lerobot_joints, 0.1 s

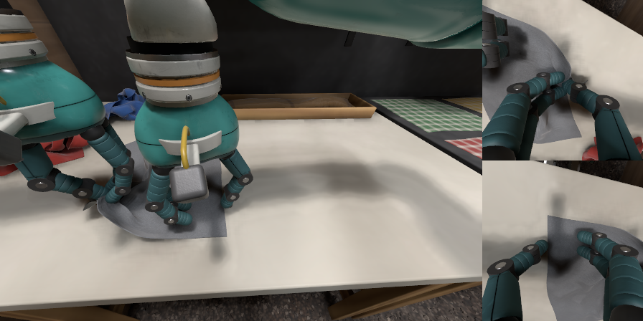R joints 75 23 -70 108 70 -95 -8, 326 38 35, 0 2 -100, -24 97 2, 40, tips 0 -29 146, 12 28 147, -12 28 147. L joints 67 60 -64 128 76 -89 11, 341 167 55, 1 -1 -100, -35 94 -1, 0, tips 0 8 145, 12 -5 145, -12 0 146. Torso joints 479. Base. Head -3 40. Camera 193 -4 223, 77 -4 -64, -5 -100 0
{"right_j1.pos": 75.1, "right_j2.pos": 23.1, "right_j3.pos": -69.7, "right_j4.pos": 107.8, "right_j5.pos": 69.6, "right_j6.pos": -94.7, "right_j7.pos": -7.7, "right_grip.pos": 31, "right_thumb_x.pos": 0.0, "right_thumb_y.pos": -28.9, "right_thumb_z.pos": 145.7, "right_index_x.pos": 11.5, "right_index_y.pos": 27.7, "right_index_z.pos": 146.8, "right_middle_x.pos": -11.5, "right_middle_y.pos": 27.7, "right_middle_z.pos": 146.9, "left_j1.pos": 66.8, "left_j2.pos": 60.2, "left_j3.pos": -64.1, "left_j4.pos": 128.0, "left_j5.pos": 75.6, "left_j6.pos": -88.8, "left_j7.pos": 11.2, "left_grip.pos": 0, "left_thumb_x.pos": 0.0, "left_thumb_y.pos": 7.6, "left_thumb_z.pos": 145.0, "left_index_x.pos": 11.5, "left_index_y.pos": -5.3, "left_index_z.pos": 144.7, "left_middle_x.pos": -11.5, "left_middle_y.pos": -0.5, "left_middle_z.pos": 146.5, "t1.pos": 479.1, "forward.pos": 0.0, "left.pos": 0.0, "turn_left.pos": 0.0, "pan.pos": -2.9, "tilt.pos": 40.0}

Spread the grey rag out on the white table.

{"right_j1.pos": 74.3, "right_j2.pos": 22.3, "right_j3.pos": -70.3, "right_j4.pos": 107.8, "right_j5.pos": 68.6, "right_j6.pos": -94.6, "right_j7.pos": -5.1, "right_grip.pos": 31, "right_thumb_x.pos": 0.0, "right_thumb_y.pos": -29.3, "right_thumb_z.pos": 145.6, "right_index_x.pos": 11.5, "right_index_y.pos": 28.2, "right_index_z.pos": 146.7, "right_middle_x.pos": -11.5, "right_middle_y.pos": 28.2, "right_middle_z.pos": 146.9, "left_j1.pos": 66.8, "left_j2.pos": 60.2, "left_j3.pos": -64.2, "left_j4.pos": 127.9, "left_j5.pos": 75.7, "left_j6.pos": -88.7, "left_j7.pos": 10.7, "left_grip.pos": 0, "left_thumb_x.pos": 0.0, "left_thumb_y.pos": -16.2, "left_thumb_z.pos": 130.7, "left_index_x.pos": 11.5, "left_index_y.pos": 10.6, "left_index_z.pos": 136.9, "left_middle_x.pos": -11.5, "left_middle_y.pos": 19.0, "left_middle_z.pos": 135.4, "t1.pos": 479.1, "forward.pos": 0.0, "left.pos": -0.2, "turn_left.pos": 0.0, "pan.pos": -2.8, "tilt.pos": 39.8}
